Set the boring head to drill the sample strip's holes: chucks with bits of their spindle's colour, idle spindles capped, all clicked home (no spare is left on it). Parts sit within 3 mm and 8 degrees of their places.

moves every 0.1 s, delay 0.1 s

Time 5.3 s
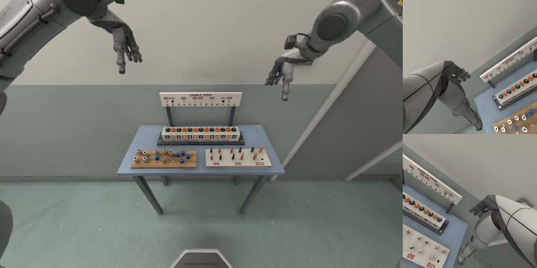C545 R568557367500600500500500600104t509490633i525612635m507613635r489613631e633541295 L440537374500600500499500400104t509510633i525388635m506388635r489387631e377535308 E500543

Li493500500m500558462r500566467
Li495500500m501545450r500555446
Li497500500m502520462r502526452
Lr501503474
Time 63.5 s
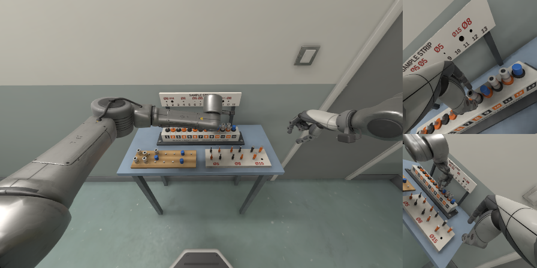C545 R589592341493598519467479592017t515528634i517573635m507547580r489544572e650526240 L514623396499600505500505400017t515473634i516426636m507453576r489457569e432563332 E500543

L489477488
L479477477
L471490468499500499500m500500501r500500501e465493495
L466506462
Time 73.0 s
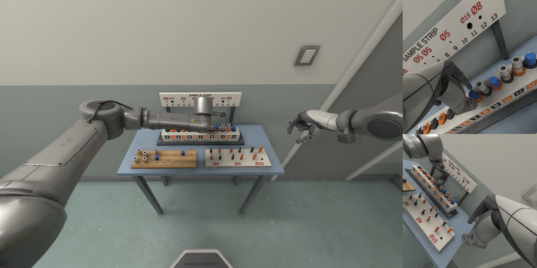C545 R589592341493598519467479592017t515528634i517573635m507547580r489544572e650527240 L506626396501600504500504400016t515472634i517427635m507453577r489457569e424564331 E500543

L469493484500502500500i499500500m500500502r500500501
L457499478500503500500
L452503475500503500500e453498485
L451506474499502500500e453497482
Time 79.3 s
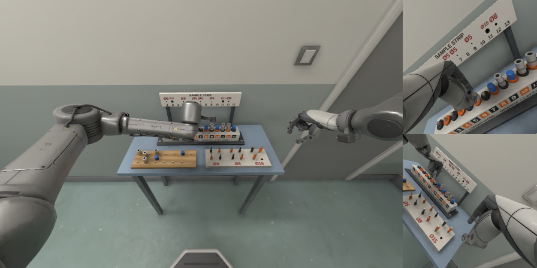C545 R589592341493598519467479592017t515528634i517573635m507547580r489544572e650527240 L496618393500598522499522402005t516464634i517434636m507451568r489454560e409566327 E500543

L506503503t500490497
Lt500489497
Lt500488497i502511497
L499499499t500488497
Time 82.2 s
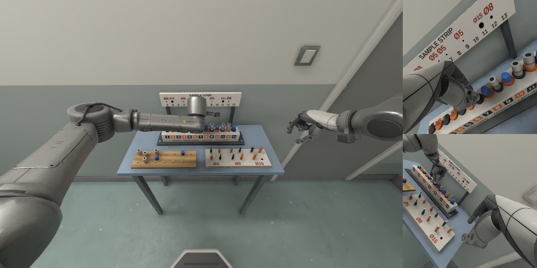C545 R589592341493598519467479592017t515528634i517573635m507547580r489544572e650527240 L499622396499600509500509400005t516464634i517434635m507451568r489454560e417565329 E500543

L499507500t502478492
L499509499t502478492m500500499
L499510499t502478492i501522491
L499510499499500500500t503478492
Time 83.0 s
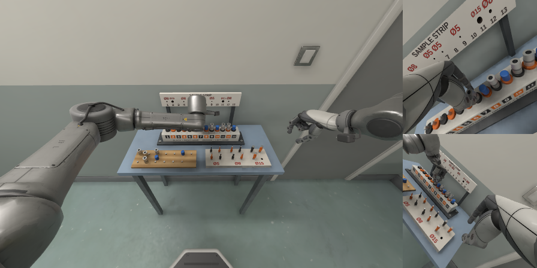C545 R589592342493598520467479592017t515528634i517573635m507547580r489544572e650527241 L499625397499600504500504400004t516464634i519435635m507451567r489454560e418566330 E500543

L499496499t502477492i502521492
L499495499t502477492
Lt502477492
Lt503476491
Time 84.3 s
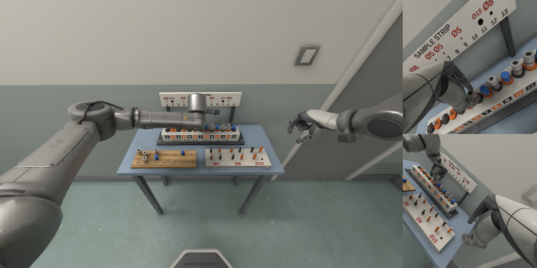C545 R589592341493598519467479592017t515528634i517573635m507547580r489544572e650526240 L499623396499600503500503400009t516467634i518433636m507452567r489454560e418565330 E500543

Lt499506500i499492500m500501505r500501506
Li499495500m500500508r500501506
Lm500500507r500501506
Lm499500506r500501505
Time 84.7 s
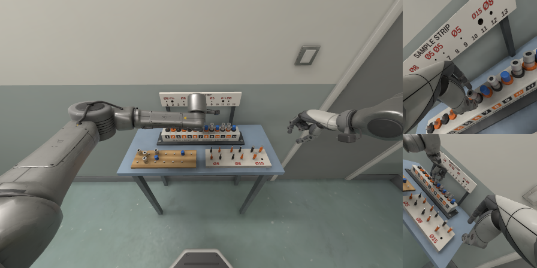C545 R589592341493598519467479592017t515528634i517573635m507547580r489544572e650526240 L499623396499600503500503400018t515473634i517425636m507452574r489455567e418565330 E500543

L499498499i500501500m499501504
L497492499m500500502
L493485497m500500502
L479483491e480488496
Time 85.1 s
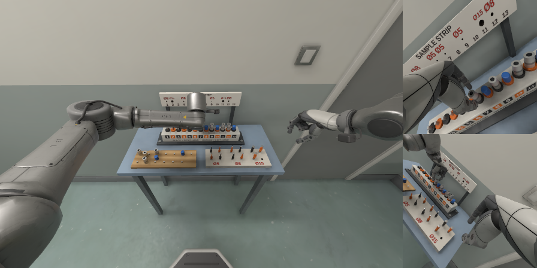C545 R589592341493598519467479592017t515528634i517573635m507547580r489544572e650526240 L498621396499600503500503400018t515473634i517426636m507453579r489456571e418564330 E500543

L464486485r500500501e466488491
L454495481e457495485
L450505480e455501481
L448510480e455503478
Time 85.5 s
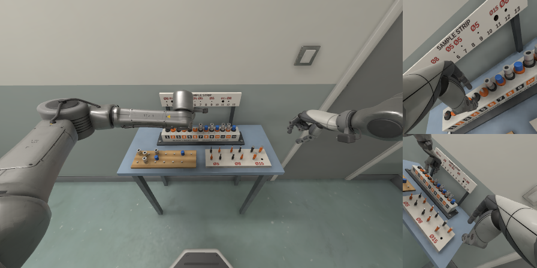C545 R589592341493598519467479592017t515528634i517573635m507547580r489544572e650526240 L484618390499600504500504400018t515473634i517426636m507453580r489456572e404561326 E500543

L449511479e457502476
L449511479e458502473
L449511479e458499470
L449511479
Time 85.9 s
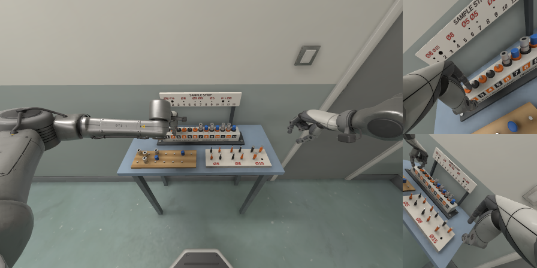C545 R589592341493598519467479592017t515528634i517573635m507547580r489544572e650526240 L463623382499600504500504400018t515473634i517426636m507453580r489456572e385561315 E500543

L449511479
L449511480
L450511480499500499500e468495464
L450511480e470491463
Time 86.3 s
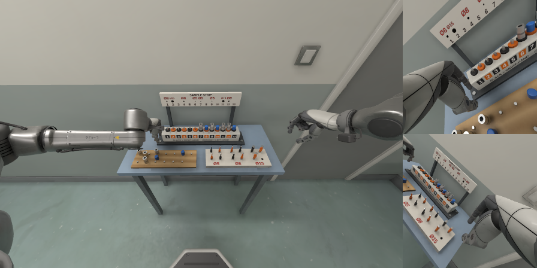C545 R589591341493598519467479592017t515528634i517573635m507547580r489544572e650526240 L444626375499600504500504400018t515473634i517426636m507453580r489456572e369560301 E500543

L451511480e473491463
L457509481e478491467
L464507484
L474505490
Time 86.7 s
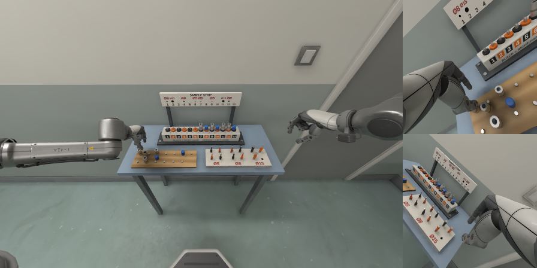C545 R589591341493598519467479592017t515528634i517573635m507547580r489544572e650526240 L425631367500600503500503400018t515473634i517426636m507453580r489456572e357557286 E500543

L484503493
L493501497
hold
hold
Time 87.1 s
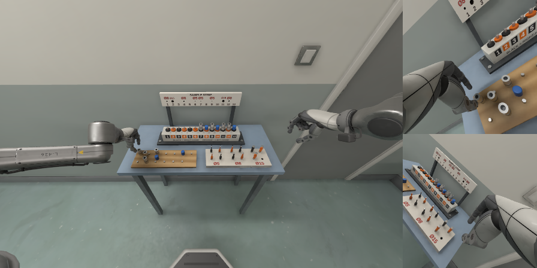C545 R589591342493598519467479592017t515528634i517573635m507547580r489544572e650527240 L417633365500600503500503400018t515473634i517426636m507453580r489456572e354555280 E500543

hold
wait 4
L501505498
L501510498
L500515498501500500500
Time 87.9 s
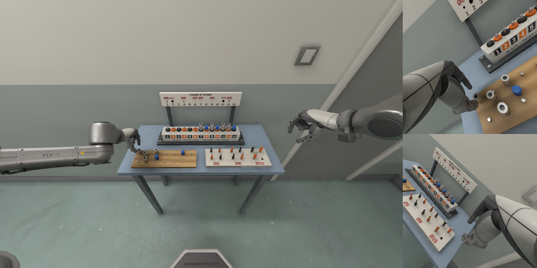C545 R589591342493598519467479592017t515528634i517573635m507547580r489544572e650526240 L417634364500600503500503400018t515473634i517426636m507453580r489456572e354555280 E500543

L500516499t501497500i500503500
L500513498t501494500i500506500
L500508499
Lt501495500i500506500
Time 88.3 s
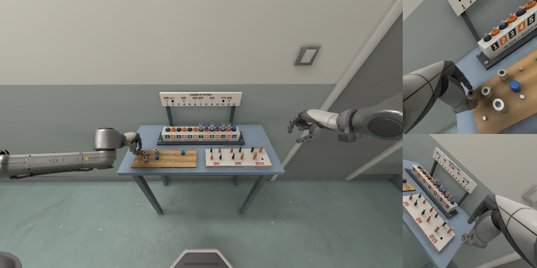C545 R589591341493598519467479592017t515528634i517573635m507547580r489544572e650526240 L417640364500600504500504400012t515469634i517430636m507453580r489456572e355560280 E500543

Lt501496500i500506500
L500499499t501496500i501506500
Lt500498499i500504499
Lt500494498i501507497m500500499r500500499
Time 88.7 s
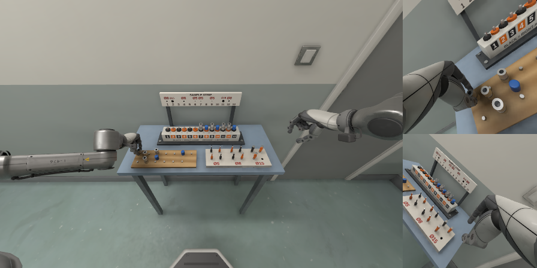C545 R589591341493598519467479592017t515528634i517573635m507547580r489544572e650526240 L417641364500600504500504400007t516466635i517433637m507453580r489456572e355560280 E500543

Lt501489497i502511496m500500496r500500497
Lt501487496i502512496
L500494499t501488497m500500497r500500497
L500486499t501488497m500500497r500500497
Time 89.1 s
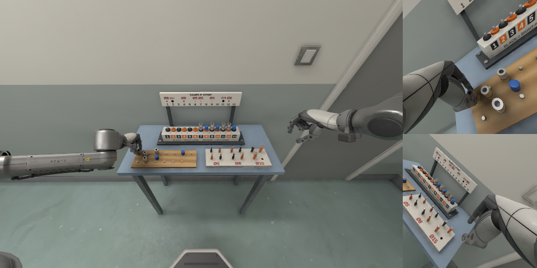C545 R589591341493598519467479592017t515528634i517573635m507547580r489544572e650526240 L417641364500600504500504400006t516466634i517435635m507453577r489456569e355561280 E500543

L508477502t501489497m500500497r500500497
L522470508502500500500t501488497m500500497r500500497e508490516
L536471514503500500500t501488497m500500497r500500497e515497527
L546479519504500500500t501488497m500500497r500499497e522508535
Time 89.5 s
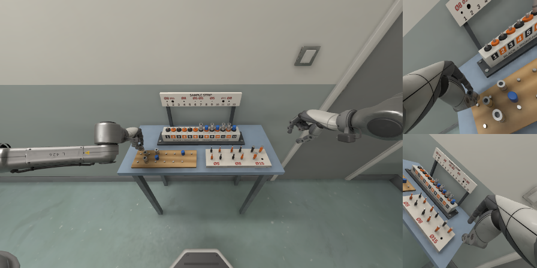C545 R589592342493598520467479592017t515528634i517573635m507547580r489544572e651527241 L423631367500600506500506400006t516466634i517435635m507453573r489456565e356558283 E500543

L552487520504500500500t501488497m500500497r500499497e528515540
L553489521504500500500t501488497m500500497e532514541
L552490520504500501500t501489496m500499497r500499498e535513540
L552489520505500501500t501489496e538513538
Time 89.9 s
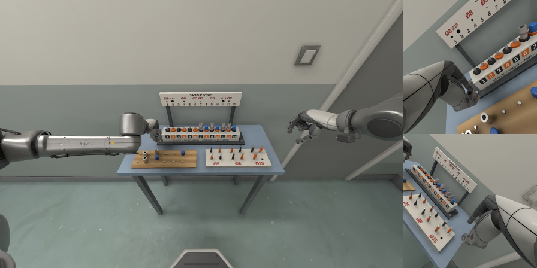C545 R589592341493598519467479592017t515528634i517573635m507547580r489544572e650527240 L445626376500599511500511401006t516465634i517435635m507452569r489455562e366561298 E500543

L553489520505500500500t501489496r499499499e540511536
L552489520505500500500t501489497e543510534
L552489520505500500500e544509531
L552489520505500500500e547508529
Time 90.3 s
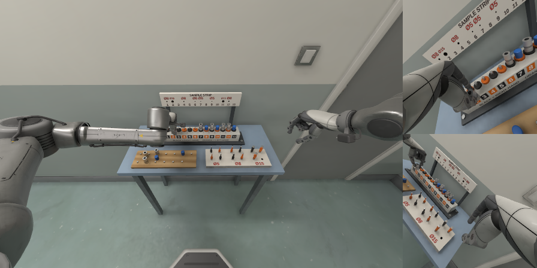C545 R589592341493598519467479592017t515528634i517573635m507547580r489544572e650527240 L467622385499599517500517401006t516466634i517435635m507451568r489454560e383566313 E500543

L549490519505500500500e545505525
L543492516504500500500e541504520
L532496512503500499500e533505514
L519501507503500499500e520506507
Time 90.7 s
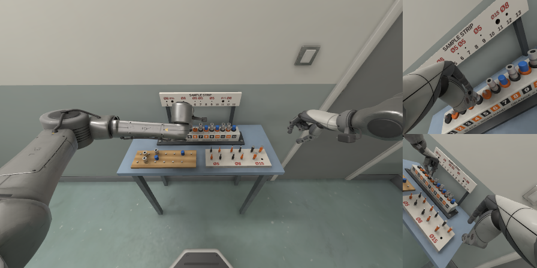C545 R589592341493598519467479592017t515528634i517573635m507547580r489544572e650526240 L487618393499598522500522402006t516466634i517435635m507451568r488454560e401568323 E500543

L509503503
hold
hold
hold
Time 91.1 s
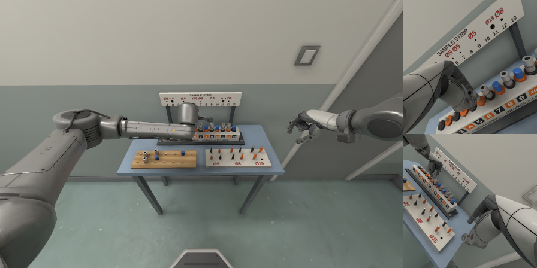C545 R589592341493598519467479592017t515528634i517573635m507547580r489544572e650526240 L491620394499597524500524403006t516466634i517435635m507451568r488454560e407569325 E500543

hold
hold
hold
L498499499
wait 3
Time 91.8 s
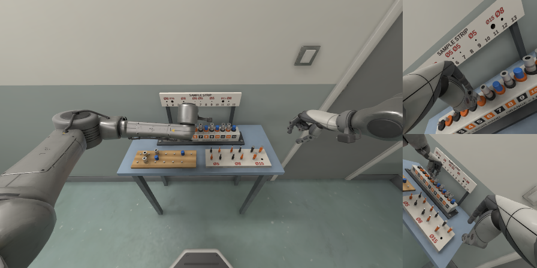C545 R589592341493598519467479592017t515528634i517573635m507547580r489544572e650526240 L491620394500597524500524403006t516466634i517435635m507451568r488454560e407570325 E500543

L499500499501500500500
L499502499
L499503499
L499502500
L499501501
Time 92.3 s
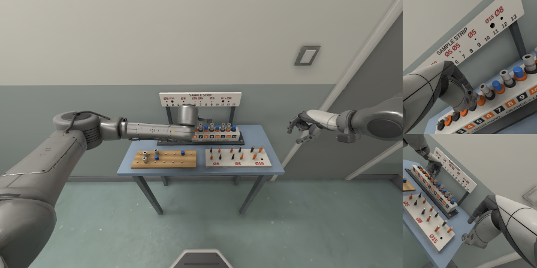C545 R589592341493598519467479592017t515528634i517573635m507547580r489544572e650526240 L490621394499597525500525403006t516466634i517435635m507451568r488454560e407570325 E500543

L499501501499500500500
L499501503493500500500
L499500505487500500500
L499499503489500499500
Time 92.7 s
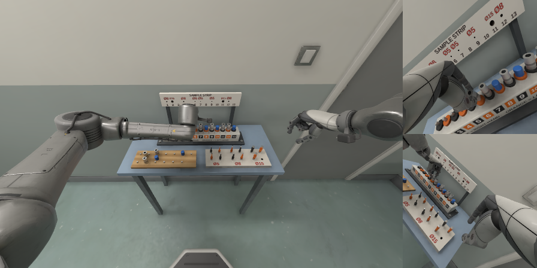C545 R589592341493598519467479592017t515528634i517573635m507547580r489544572e650526240 L490622395499598520500520402006t516466634i517435635m507451568r488454560e408570326 E500543

L499498500
hold
hold
hold
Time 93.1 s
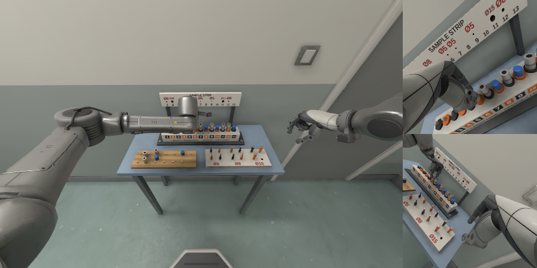C545 R589592341493598519467479592017t515528634i517573635m507547580r489544572e650526240 L490622396500599511500511401006t516466634i517435635m507451568r488454560e409568326 E500543

hold
L499504501497500500500t502483495i503517494
L499508502493500500500t502478493i503522492e507496503
L499509501t502478492
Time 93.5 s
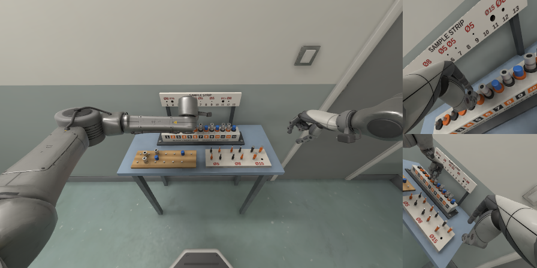C545 R589592341493598519467479592017t515528634i517573635m507547580r489544572e650526240 L490623396500600509500509400006t516465634i517435635m507451568r488454560e409568327 E500543

L499507500498500500500t502478492i504522491
L498509499t502478492
L498510499t502478492
Lt502479493
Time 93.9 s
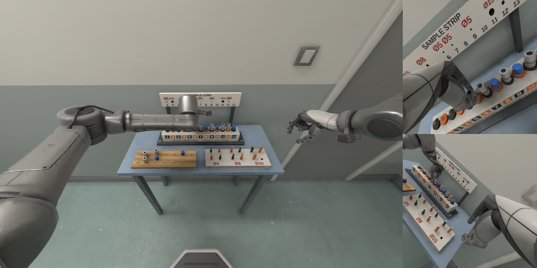C545 R589592341493598520467479592017t515528634i517573635m507547580r489544572e650527241 L491625397500600505500505400005t516464634i517435635m507452568r488454560e411567328 E500543

Lt502479493
L498504499t502478493i504521492
L498500499t502478492
L499497499t502478492
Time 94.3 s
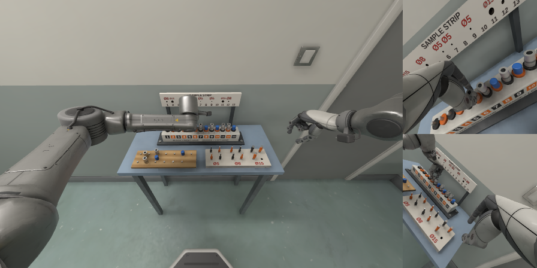C545 R589592342493598520467479592017t515528634i517573635m507547580r489544572e650527241 L491625397500600504500504400005t516465634i517436635m507452568r488454560e411567328 E500543

L499495499t502478492
Lt502478492
Lt502477492
L499496499t502477492
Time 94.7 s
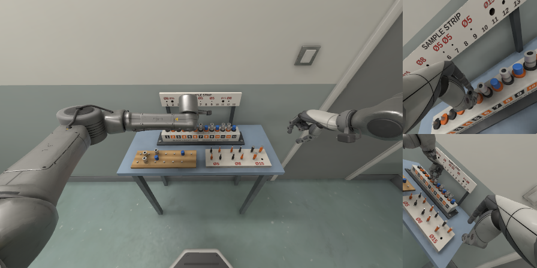C545 R589592341493598519467479592017t515528634i517573635m507547580r489544572e650526240 L491624397500600504500504400005t516465634i518436635m507452568r488454560e411567327 E500543

Lt502477492
Lt502483494i502516494
Lt500494498i500505498
Lt500501500i500499500
hold
Li500499500
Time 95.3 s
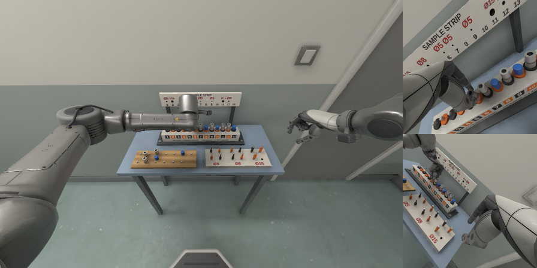C545 R589592341493598519467479592017t515528634i517573635m507547580r489544572e650526240 L491624397500600504500504400007t516467634i518435635m507452568r488454560e411567327 E500543

Lt500500499i500499500
Lt500502500i500497500
Lt499506500i499493500m500501504r500501503
Lt499506500i499493500m500501506r501502506
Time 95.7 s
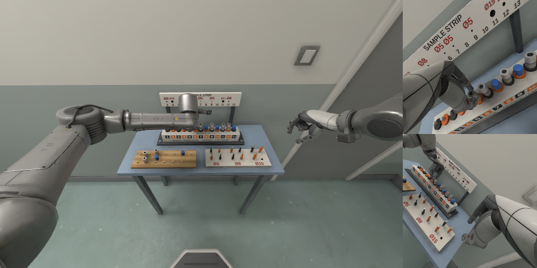C545 R589592341493598519467479592017t515528634i517573635m507547580r489544572e650526240 L491623397500600504500504400010t515469634i518432635m507452568r488454560e411567327 E500543

Lt499503500i498495500m500500506r501503507
Lm500500507r500501506
Lm500500506r500500505
L499498498m500501504
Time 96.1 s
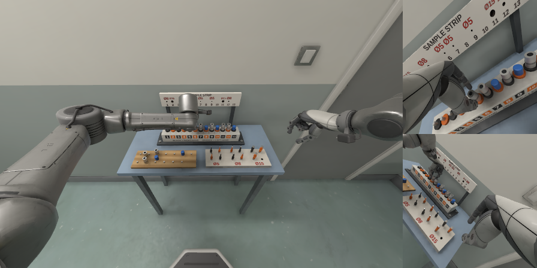C545 R589592341493598519467479592017t515528634i517573635m507547580r489544572e650526240 L491623397500600504500504400018t515473634i516426636m507453577r489457569e411567327 E500543

L499492498m500500502
L498484497
L492481485m500500501
L485483472e479489494
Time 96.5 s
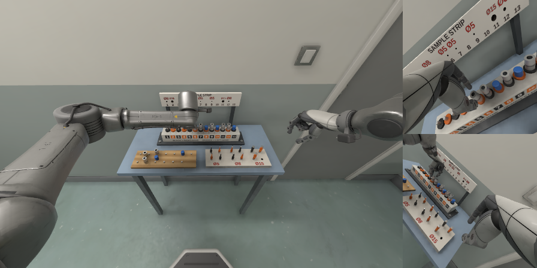C545 R589592341493598519467479592017t515528634i517573635m507547580r489544572e650526240 L490619396500600504500504400017t515473634i516426636m507453579r489456571e410565327 E500543

L480499463
L478516459i500501500
L478527458
L479528460e476516484
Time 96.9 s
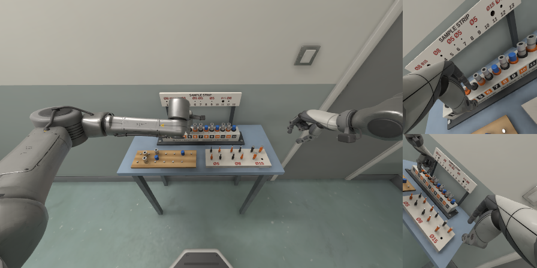C545 R589591341493598520467479592017t515528634i517573635m507547580r489544572e650526240 L483620383500600505500505400017t515473634i516426636m507453580r489456571e399565323 E500543

L481526464
L484522469
L489515477498500500500
L493509486
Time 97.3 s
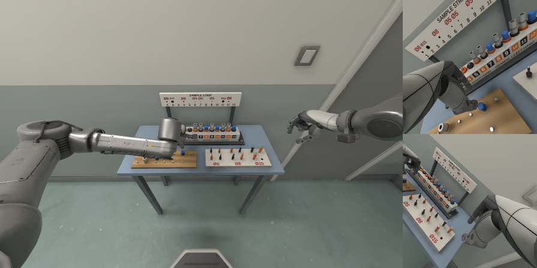C545 R589592341493598519467479592017t515528634i517573635m507547580r489544572e650527240 L475631367500600505500505400017t515473634i516426636m507453580r489456571e390572316 E500543

L496504493
hold
hold
hold
L500506499
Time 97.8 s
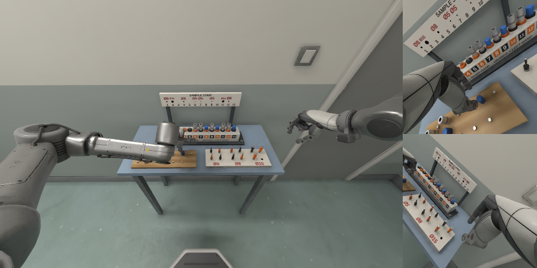C545 R589592341493598519467479592017t515528634i517573635m507547580r489544572e650527240 L474633364500600503500503400017t515473634i516426636m507453580r489456571e388573314 E500543

L500514498
L500521498
L500523498t500499500i500502500e503513498
L499519499t501495500i500505500e502508499
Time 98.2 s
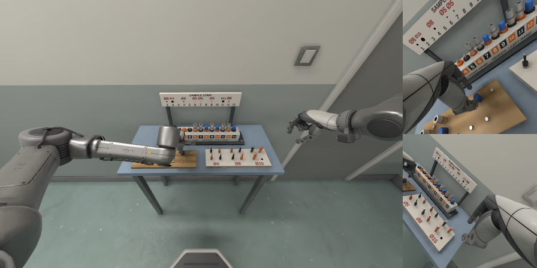C545 R589592341493598519467479592017t515528634i517573635m507547580r489544572e650527240 L474638364500600503500503400017t515473634i516426636m507453580r489456571e388577314 E500543

L499512499501501500500i500505500e501506499
L499505499t501496500i500506500
Lt500497500i500506500
Lt501497500i501506500
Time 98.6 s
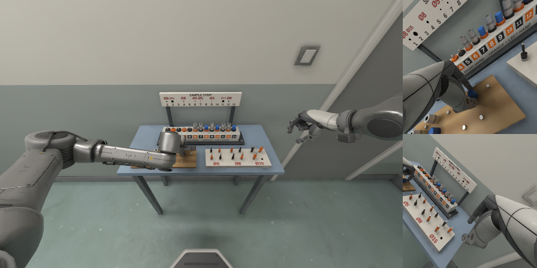C545 R589592341493598519467479592017t515528634i517573635m507547580r489544572e650526240 L474644364500600504500504400009t516468634i517432636m507453580r489456571e389579313 E500543

Lt500501500i500502499
Lt500496499i501506498m500500499
Lt501491498i502510497m500500497r500500497
Lt501488497i502511497m500500496
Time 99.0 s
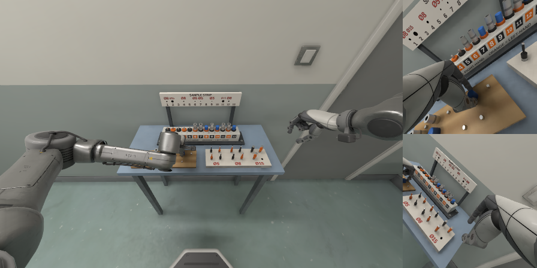C545 R589592341493598519467479592017t515528634i517573635m507547580r489544572e650526240 L474644364500600504500504400008t516468634i517434636m507453580r489456571e389580313 E500543

L499498498t501489497r500500497
L499492499t501489497i501512496m500500497r500500497
L500485500t501489497m500500497r500500497
L501474507501500500500t501489497m500500497r500500497
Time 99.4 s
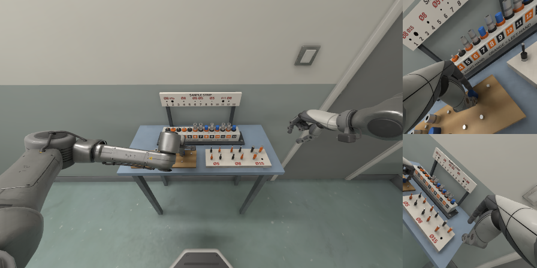C545 R589592341493598519467479592017t515528634i517573635m507547580r489544572e650526240 L474643364500600504500504400006t516466634i517435636m507453576r489456567e389579313 E500543

L503466516503500500500t501489497m500500497r500499497
L507467528506500500500e510483511
L509474537508499500500t501489497m500500497r500499497e515486513
L510478542508500500500
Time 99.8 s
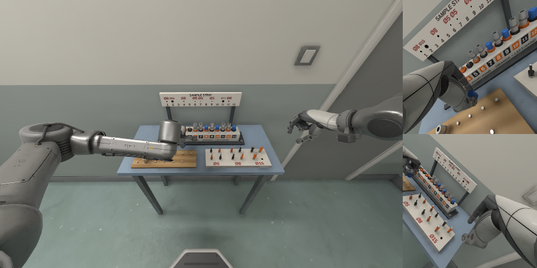C545 R589592341493598519467479592017t515528634i517573635m507547580r489544572e650527240 L476631371500600508500508400006t516466634i517435636m507453572r489455563e390573317 E500543

L510480541508500500500t501489497m500500497r500499498
L509483537508500500500
L507488530507500500500t501489497m500499498r500499499
L504495520505500499500
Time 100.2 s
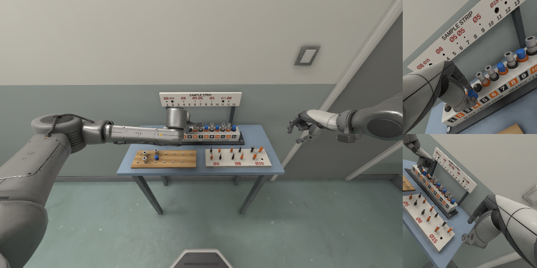C545 R589592341493598519467479592017t515528634i517573635m507547580r489544572e650526240 L481623389499598518500518402006t516466634i517435636m507453569r489454561e397570321 E500543

L502500511504500499500e505501502
Le503501501
hold
L499500499501500500500
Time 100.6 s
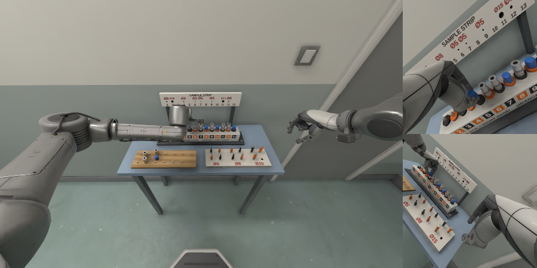C545 R589592341493598519467479592017t515528634i517573635m507547580r489544572e650526240 L482622395500597523500523403007t516466634i517435636m507452568r489454560e400570322 E500543

hold
hold
L500501499500500499500
L500502499
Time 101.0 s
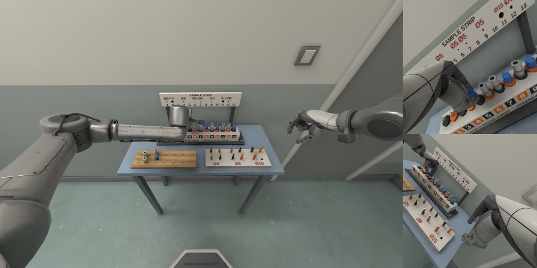C545 R589592341493598519467479592017t515528634i517573635m507547580r489544572e650527240 L482623395500597524500524403007t516466634i517435636m507452568r489454560e400570322 E500543

L500503500
L499503500
L499502500
L499501501498500500500
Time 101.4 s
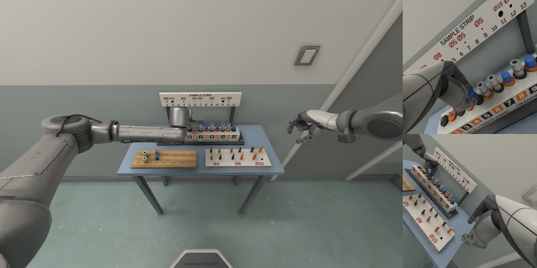C545 R589592341493598519467479592017t515528634i517573635m507547580r489544572e650527240 L483624396501597524500524403007t516466634i517435636m507452568r489454560e400572322 E500543

L499501503492500500500
L499501504487500499500
L499499502489500499500
hold
